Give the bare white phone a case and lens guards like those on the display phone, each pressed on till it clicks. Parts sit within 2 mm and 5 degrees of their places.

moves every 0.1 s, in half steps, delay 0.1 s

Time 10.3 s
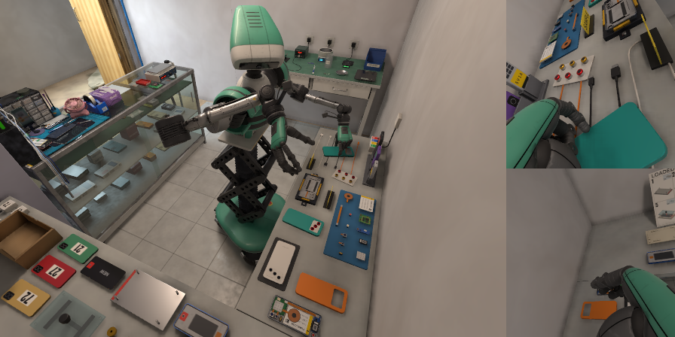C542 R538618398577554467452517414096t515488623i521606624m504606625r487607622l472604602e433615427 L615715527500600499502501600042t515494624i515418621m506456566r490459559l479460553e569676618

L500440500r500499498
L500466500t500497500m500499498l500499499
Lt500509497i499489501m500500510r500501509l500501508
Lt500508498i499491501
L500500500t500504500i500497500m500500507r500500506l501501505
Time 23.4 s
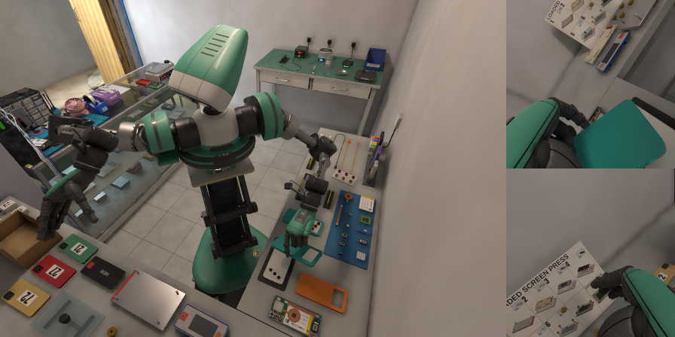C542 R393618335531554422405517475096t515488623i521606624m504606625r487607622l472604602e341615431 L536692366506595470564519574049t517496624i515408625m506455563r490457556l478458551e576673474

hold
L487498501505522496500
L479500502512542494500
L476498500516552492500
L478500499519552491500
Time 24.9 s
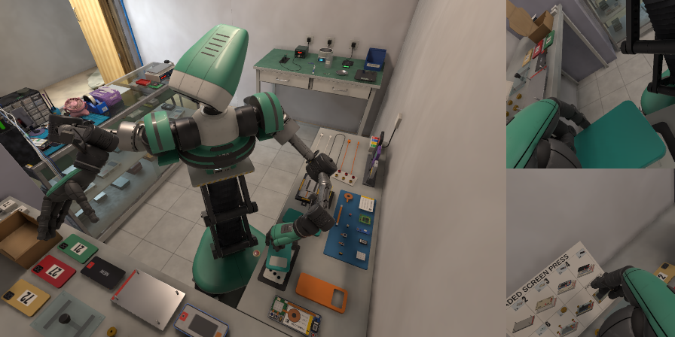C542 R393618335530554422405517475096t515488623i521606624m504606625r487607622l472604602e341615431 L522694368500600497597499477049t515496624i515408625m506455563r490457556l478458551e566668437

L486530502504524498500e494484478
L497512500501508498500
hold
L500498500500500500500
L502502501t500486499i500512500
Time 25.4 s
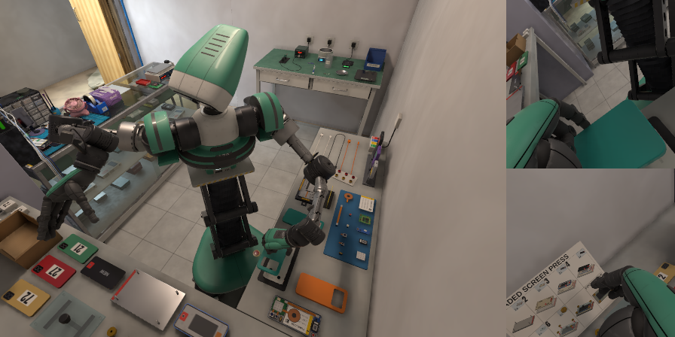C542 R393618335531554422405517475096t515488623i521606624m504606625r487607622l472604602e341615431 L519700368502600500591498459049t517496624i515408625m506455563r490457556l478458551e563665432

L512518497
L522538494
L525546493t499487500
L521544495
L512536497497500500500
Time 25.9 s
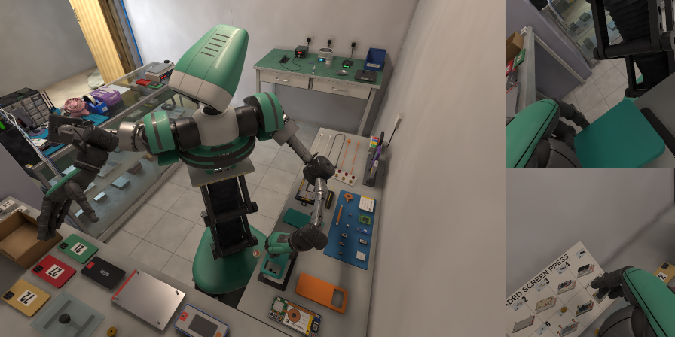C542 R393618335531554422405517475096t515488623i521606624m504606625r487607622l472604602e341615431 L523706367502600500591499459049t516495624i514407625m506455563r490457556l478458551e563667433

L506530499
L503516500
hold
hold
hold
hold
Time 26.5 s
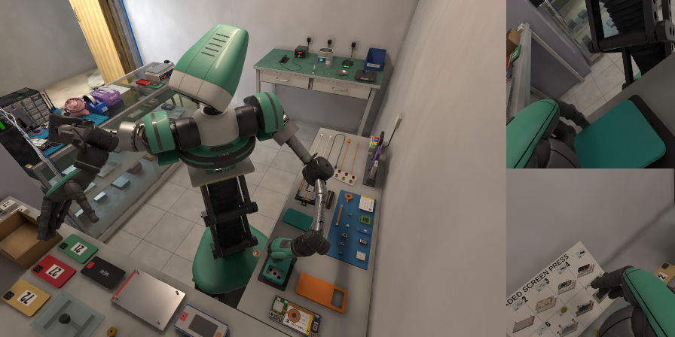C542 R393618336531554422405517475096t515488623i521606624m504606625r487607622l472604602e341615431 L524712366501600499591499459049t515495624i514408625m506455563r490457556l478458551e562668433

L497504500502500497500
L497506500502500494500
L497510500
L499510502
L499510502
L500508500
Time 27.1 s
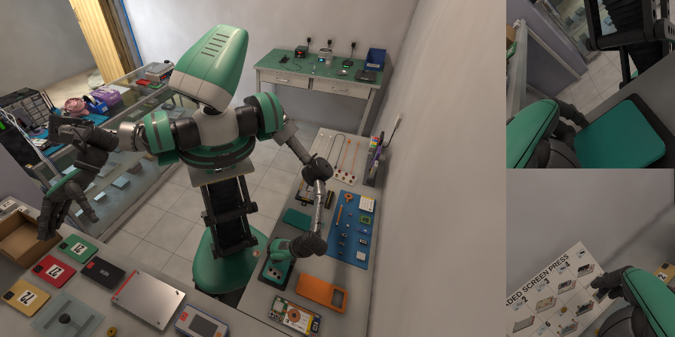C542 R393618335531554422405517475096t515488623i521606624m504606625r487607622l472604602e341615431 L524714367504600500591496459049t515495624i514408625m506455563r490457556l478458551e562669433

L500506500
hold
hold
hold
L500502500t500493500i500506501
Lt501500500i500500501
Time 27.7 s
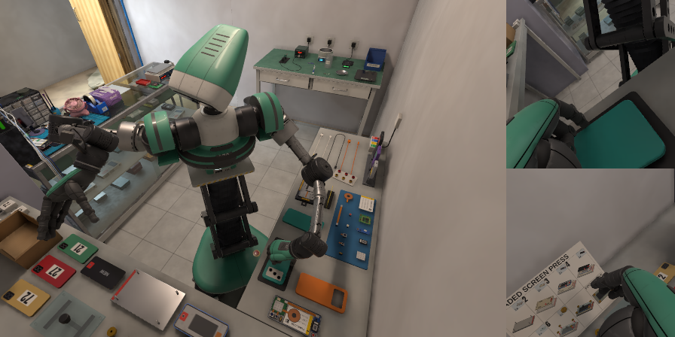C542 R393618336531554422405517475096t515488623i521606624m504606625r487607622l472604602e341615431 L524715367504600500591496459049t515495624i514408625m506455563r490457556l478458551e561669433

L500498500t500501500i500499500
L500494500t500502500i500499500
L500490500499500504500t499502501i500498500
L502488501500500507500t500503500i500498500
L502484501500500507500t500508500i501493500m500501504r500501502l500501503
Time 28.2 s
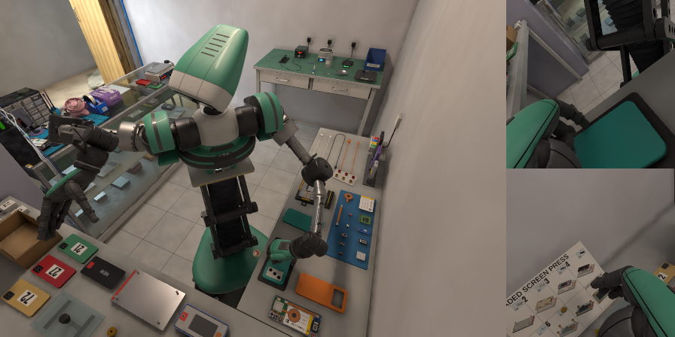C542 R393618335531554422405517475096t515488623i521606624m504606625r487607622l472604602e341615431 L524714366502600500591498459054t515498624i514404625m506455563r490457556l478458551e562669433

L502482501t500513499i501490499m500502507r500502506
L500486500m500502507r500501505l501502506
Lm500501507l501501504
Lm500500505r500500502l500500503
Lt500501500r500500502l500500502
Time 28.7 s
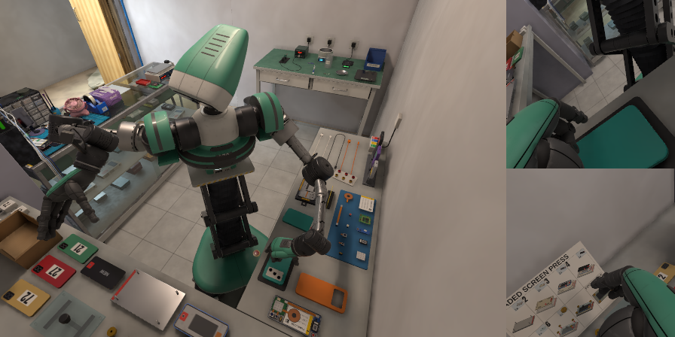C542 R393618336531554422405517475096t515488623i521606624m504606625r487607622l472604602e341615431 L524711367500600500591500459070t515511623i515396624m506457571r490459561l478460556e562668433

Lt500495501i500502500r500501504l501501503
L498498499t500489501i500507501
L498496496t500487501i500512501
L498496496t500489501
L498496496i500505498
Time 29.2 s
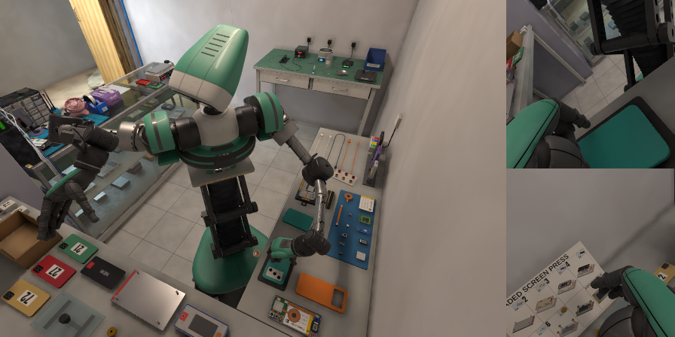C542 R393618336531554422405517475096t515488623i521606624m504606625r487607622l472604602e341615431 L524711366500600500591500459055t515502624i515408627m506457574r490460566l479461560e562668433

L498498496t500497499i500506491
L496500495t500500497i500511484
L496504495t500496494i501511484
L498506496t500491487i501507490
L498506499t501489483
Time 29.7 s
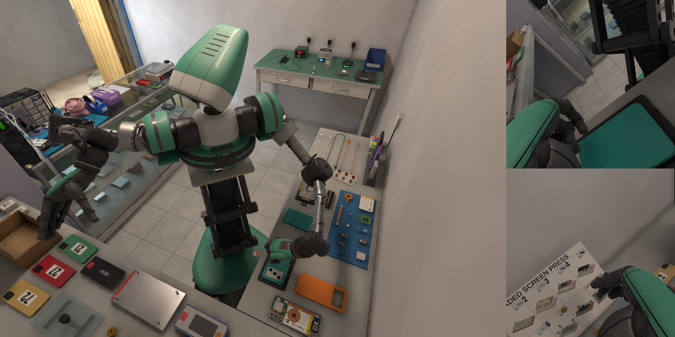C542 R393618336531554422405517475096t515488623i521606624m504606625r487607622l472604602e341615431 L523711365500600500591500459039t515493622i516422610m506457574r490460566l479461560e561668432

L500506500t501490487
L500508500t500497502i501506498l500500499
L500510500t499504504i500501500l500499500
L500512500t499501499i500501500
L500512500t500491494i500505499m500500499r500500499l500500499
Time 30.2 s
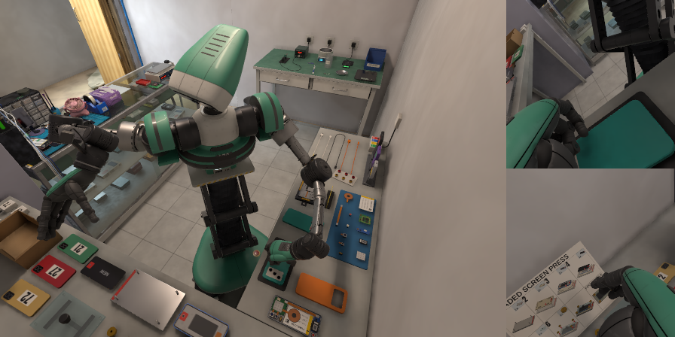C542 R393618336531554422405517475096t515488623i521606624m504606625r487607622l472604602e341615431 L523714365500600500591500459029t516485613i517427607m506457574r490460566l479461559e560669432

L500514500t501483492i502512495m500500497r500500497l500500497
L499514502t500503499i500497500m500500501r500500501l500501500
L499514502t500504500i499493502l500500501
L500516500t500507501r500500502
L500516500
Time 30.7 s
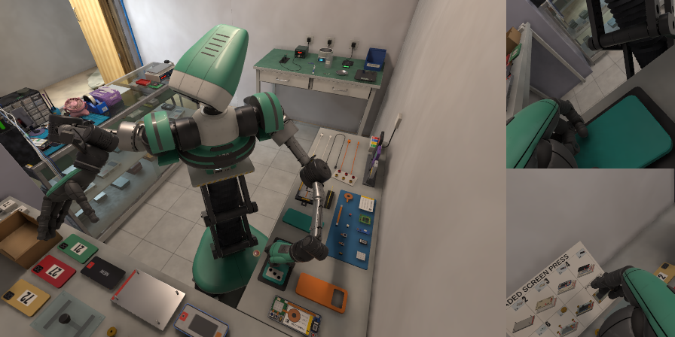C542 R393618336531554422405517475096t515488623i521606624m504606625r487607622l472604602e341615431 L523717365500600500591500459024t516481607i517426607m506457574r490460566l478461559e560670432

L500516500
L500522500t500501500
L502528501i499499501
L502532501
L502536501i499498502
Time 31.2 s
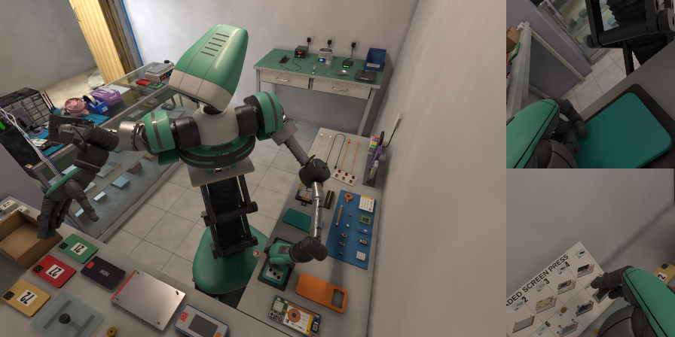C542 R393617336531554422405517474096t515488623i521606624m504606625r487607622l472604602e341615431 L523718365500600499591500458025t516481606i517425606m506457575r490460566l478461559e559670432

L502538501
hold
Li499498503
Lt500502502i499498504
L502536501t500505502i499496504
L502524501
L502508501t500506502i499495504
L502490501i498494504
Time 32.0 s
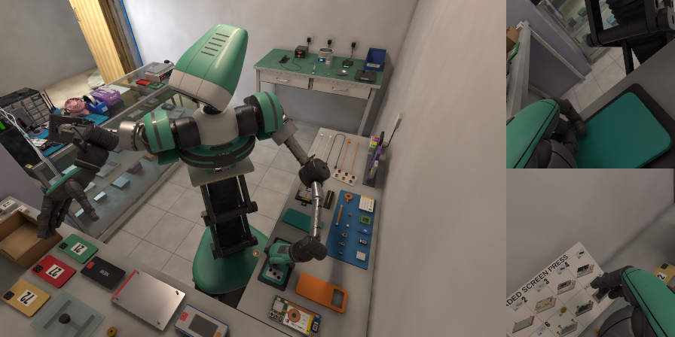C542 R392617336531554422405517475096t515488623i521606624m504606625r487607622l472604602e341615431 L523718365500600498591499458025t516481606i517426606m506457575r490460566l478461559e559670432

L503472500t500506501i498493503e510486500
L502450501494500501500t500502500i499495502
L499432504486500499500t500498499i500501498
L498426506477500498500t500497499i501503497
L498428506470500498500
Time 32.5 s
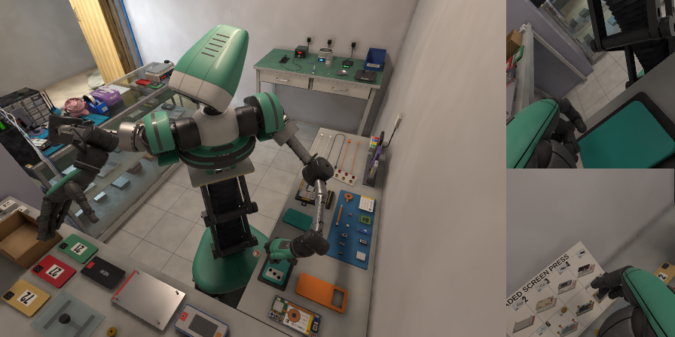C542 R393618335531554422405517475096t515488623i521606624m504606625r487607622l472604602e341615431 L523709365500600495591498459033t516486607i515419610m506457575r490460566l478461559e563668433

L501432506467500498500i500502499
L501434506468500499500
L499454504478500499500
L499480502
hold
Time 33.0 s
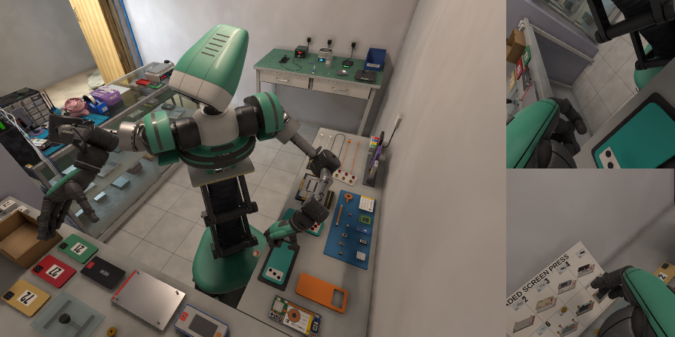C542 R393617336531554422405517474096t515488623i521606624m504606625r487607622l472604602e341615431 L523693365502595470591485461029t516484607i516423607m506457575r490460566l478461559e570665441

hold
L500500500
hold
B500499503
B499496513
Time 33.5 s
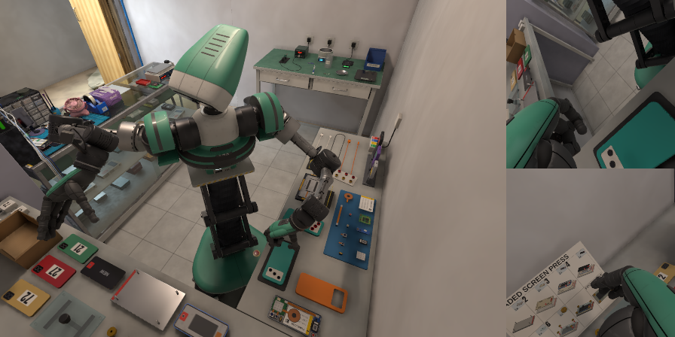C542 R393618336531554422405517475096t515488623i521606624m504606625r487607622l472604602e341615431 L523692365502595469591485461029t516484607i516423607m506457575r490460566l478461559e570665441

B497492529
B496487545
B495483559
B494480568
B493479572
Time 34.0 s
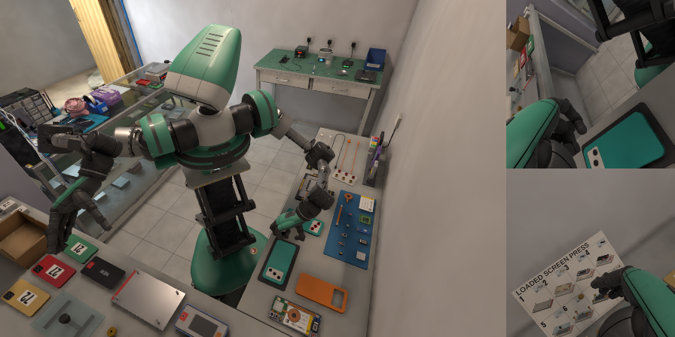C542 R406617327541554427409517461096t515488623i521606624m504606625r487607622l472604602e341615417 L530692374506595470595485474029t516484607i516423607m506457575r490460566l478461559e567665453

B494480570
B495482565
B496485554
B496489540
B498494522
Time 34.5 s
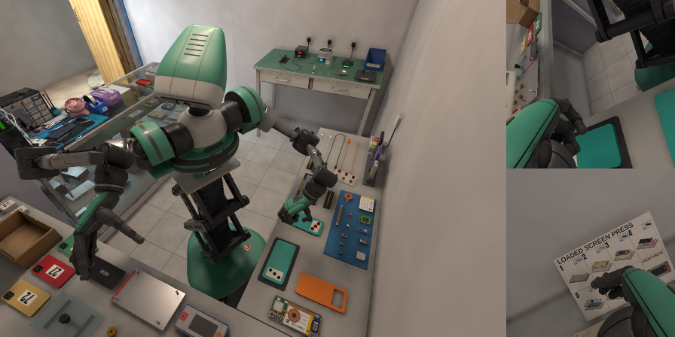C542 R428618316557554438420517442096t515488623i521606624m504606625r487607622l472604602e345615389 L539692391513595472599485496029t516484607i516423607m506457575r490460566l478461559e557665477

hold
hold
hold
hold
hold
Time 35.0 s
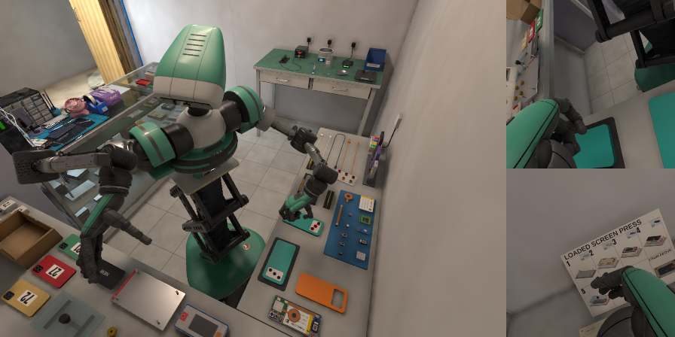C542 R431618316558554439422517440096t515488623i521606624m504606625r487607622l472604602e346615384 L540692393514595472599485498029t516484607i516423607m506457575r490460566l478461559e555665481

hold
L519500511499478504500t501495499i501505500
L538500522497458510500
L551500529496446512500i501505500
L548498529496446512500t500497500i500504500
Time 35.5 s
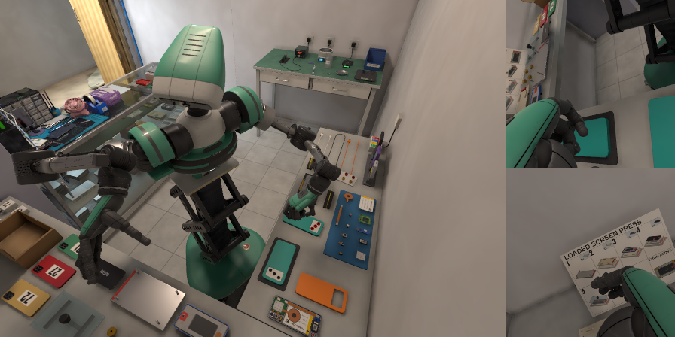C542 R431618315558554439422517440096t515488623i521606624m504606625r487607622l472604602e346615384 L544692395514595474598490517023t517480606i517427607m506457575r490460566l478461559e555666486

L546498528495446511500
L543500526493446510500
L541500525491448509500t500498500
L541500525490448510500t500499500i500502500m500500499l501500500
L540500526489448509500t500497500i501504499m500500497r500500498l501500499
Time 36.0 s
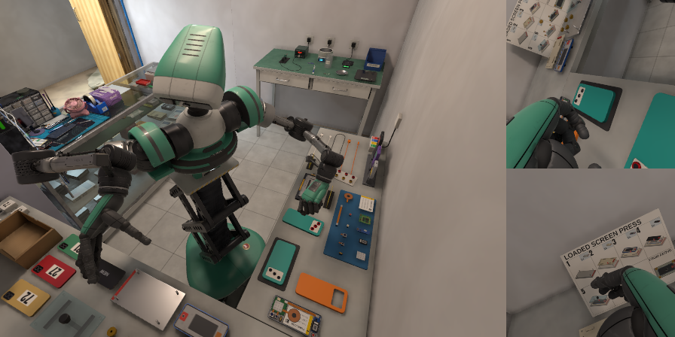C542 R431618316558554439422517440096t515488623i521606624m504606625r487607622l472604602e346615384 L556692402517595476580501561018t517477606i517430607m506457575r490460566l478461559e554665504

L537500527487446508500t500501500i500501500m500499500r501500500l501500500
L534500525485446507500t501499500i500499500m500500501r500500501
L534500525485448507500r500500501l500500501
L534502525485448507500t500499500
L534502525487448508500
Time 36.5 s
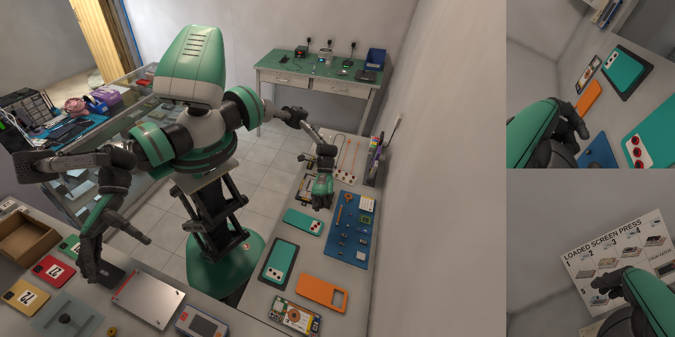C542 R431618316558554439422517440096t515488623i521606624m504606625r487607622l472604602e346615384 L566692409523594474543515589016t517475606i517431607m506457574r490460566l479461559e551660522

L533500526487448508500
L533498526487448508500
L531500525487446508500
L530500524486446509500
L531500525486448509500
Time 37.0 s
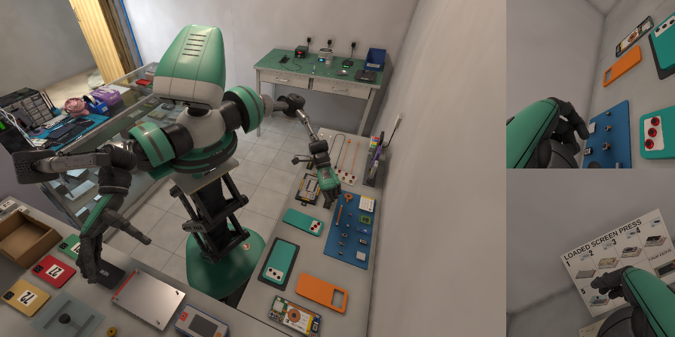C542 R431618316558554439422517440096t515488623i521606624m504606625r487607622l472604602e346615384 L575692416528592474497528596016t517475606i517431607m506457574r490460566l479461560e548651534

L532500528486448509500
L533500529486448509500
L534500532487446511500
L534498532487446511500
L534498535486446509500
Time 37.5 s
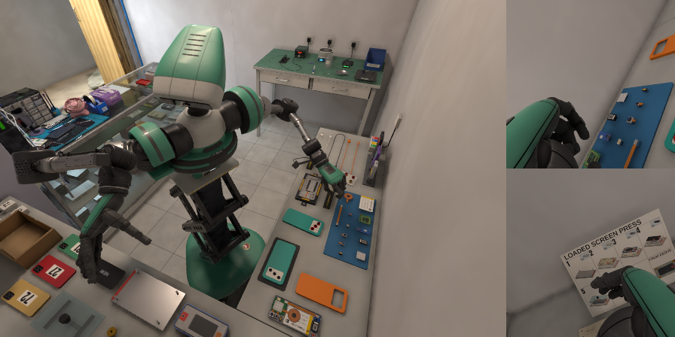C542 R431618316558554439422517440096t515488623i521606624m504606625r487607622l472604602e346615384 L583692423531592476453537580016t517475606i517431607m506457574r490460566l479461560e541659538

L533500536486446509500
L534502539486446509500
L535500540487446508500
L536500543487446508500
L535500547487446508500
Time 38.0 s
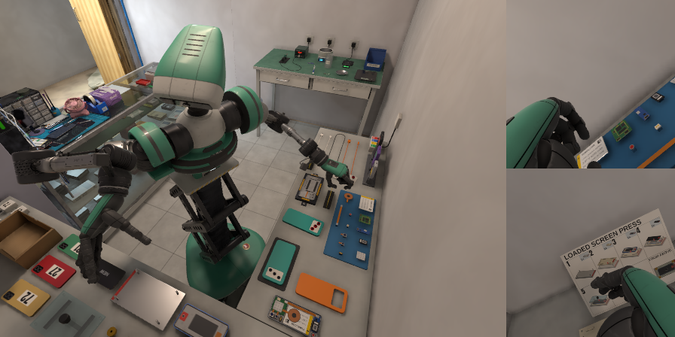C542 R431618316558554439422517440096t515488623i521606624m504606625r487607622l472604602e346615384 L592692433535592479420540544016t517475606i517431607m506457574r490460566l479461560e531675535

L537500551487446508500e482532477
L540500561489446509500
L543500568490446510500
L544500579494448515500
L547500588499450522500
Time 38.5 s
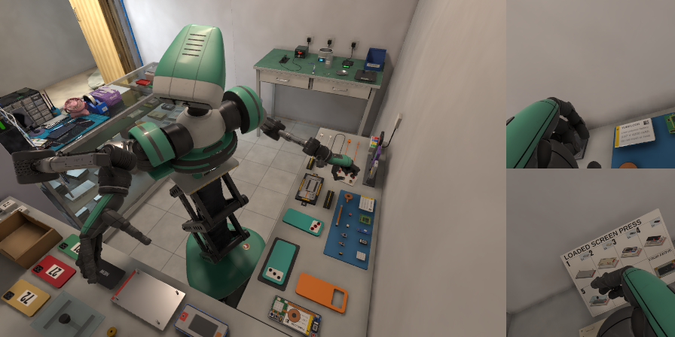C542 R431618316558554439422517440096t515488623i521606624m504606625r487607622l472604602e346614384 L602692449536592485407536498016t517475606i517431607m506457574r490460566l479461560e525683530

L550502598505458528500e521494488
L549508599508466533500e526486494
L547516603509474536500e523482502
L542526599507480535500e516484504
L535538585505488528500e509488509
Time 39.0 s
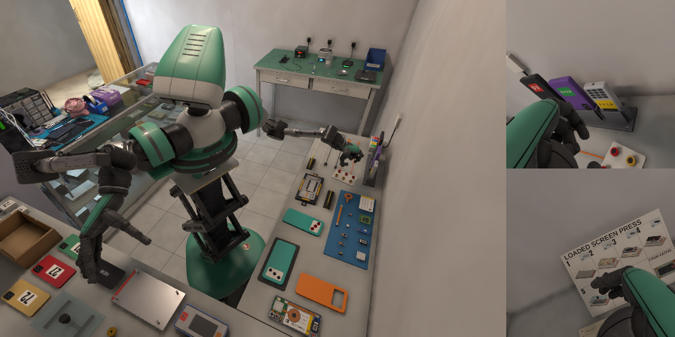C542 R431618316558554439422517440096t515488623i521606624m504606625r487607622l472604602e346615384 L612694472516599497406514470016t517475606i517431607m506457574r490460566l479461560e529682528

L526542563505492521500
L514528535
hold
L500502500
L498500499
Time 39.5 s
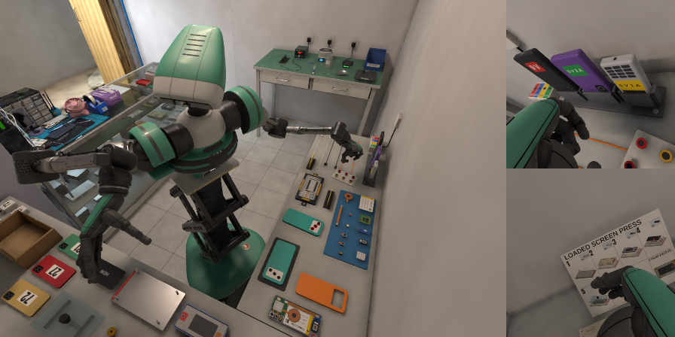C542 R431618316558554439422517440096t515488623i521606624m504606625r487607622l472604602e346615384 L617702486500600500407500464016t517475606i517431607m506457574r490460566l479461560e530681529

L496504499
L480522500
L464542501
L456552500
L457552501
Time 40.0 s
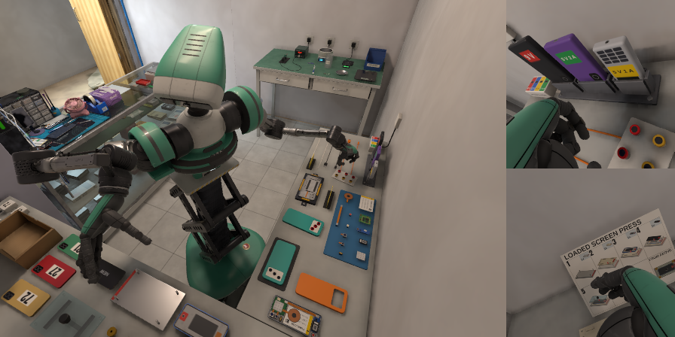C542 R431618316558554439422517440096t515488623i521606624m504606625r487607622l472604602e346615384 L612707486501600500407501464016t517475606i517431607m506457574r490460566l479461560e526683530

L473540500499500502500
L489528502
L500518500
L500518500
L500516500
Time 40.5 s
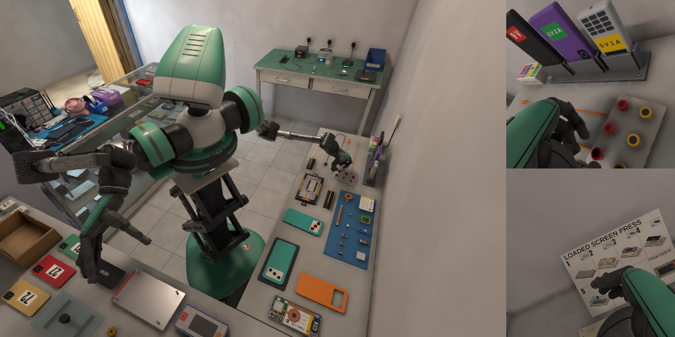C542 R431618316558554439422517440096t515488623i521606624m504606625r487607622l472604602e346615384 L607716487500600500407500464016t517475606i517431607m506457574r490460566l479461560e519686531

L500516500
L500510500
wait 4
Lt500498500i500502500
Lt500495500i500505500
hold
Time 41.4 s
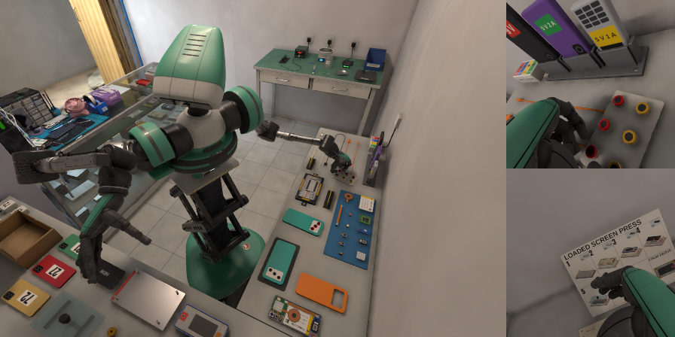C542 R431618316558554439422517440096t515488623i521606624m504606625r487607622l472604602e346615384 L607718487500600500407500464016t517475606i517431607m506457574r490460566l479461560e518687531

Lt501497500i501505500
Lt501498500i501505500
hold
Lt500498500i500505500
Lt500497500i500505500
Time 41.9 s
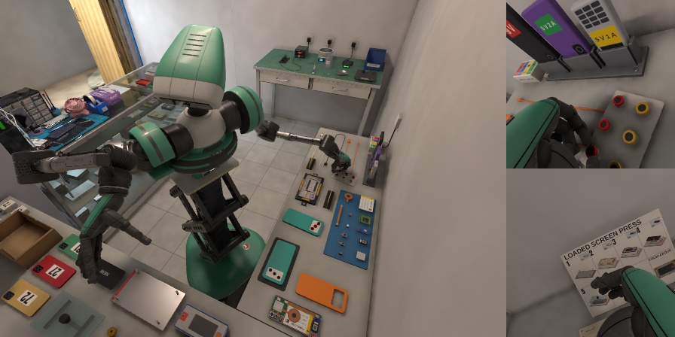C542 R431618316558554439422517440096t515488623i521606624m504606625r487607622l472604602e346615384 L607718487500600500407500464006t518469606i518439608m506457574r490460566l479461560e518687531

Li500505500
Lt500498500i500502500
Lt500498498i501502498m500500499r500500499l500500499
Lt500495497i501505496m500500497r500500497l500500497
L500500500t501493496i502507495l501500497
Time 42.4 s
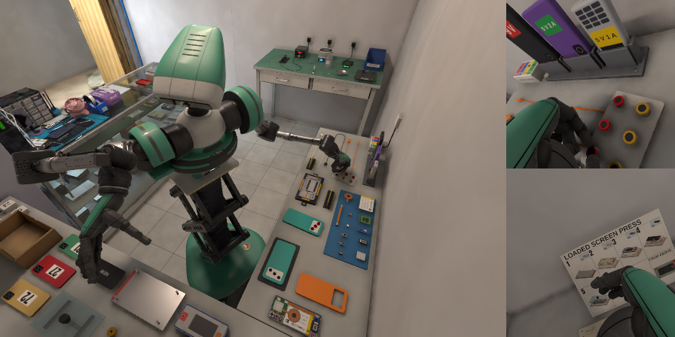C542 R431618316558554439422517440096t515488623i521606624m504606625r487607622l472604602e346615384 L607718487500600500407500464003t518467606i519442608m506457574r490460566l479461559e518687531

L500492500i501508496m500500497r500500497
L500486500t500493497i501509496m500500497r500500497l501499497
L500482500m500500497
L500480500m500500497r500500497
L500476500t500493496i502509495m500500497r500500497l500500498
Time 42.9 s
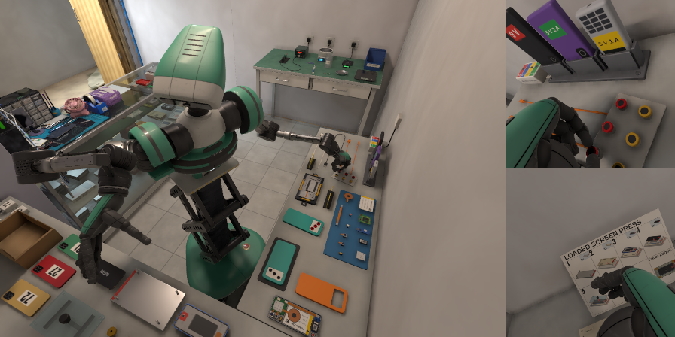C542 R431618316558554439422517440096t515488623i521606624m504606625r487607622l472604602e346615384 L607716487500600500407500464003t518467607i518442608m506457569r490460561l479460555e519686531

L500476500e512490504
L498484499m500500497r500499497l500500498
hold
hold
Lm500499498r499499499l500499499
L499494494501500498500
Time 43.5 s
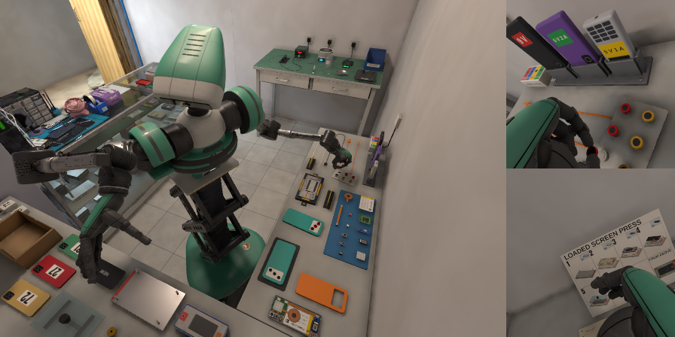C542 R431618316558554439422517440096t515488623i521606624m504606625r487607622l472604602e346615384 L607712486500600500407500464003t518467607i519442609m506456564r490459557l479460552e520685532

L493466468500508490500
L486436438498518482500m500499499r500499499l500499499
L478424418496524475500
L474430410495528472500
L471446403495532469500e506496499
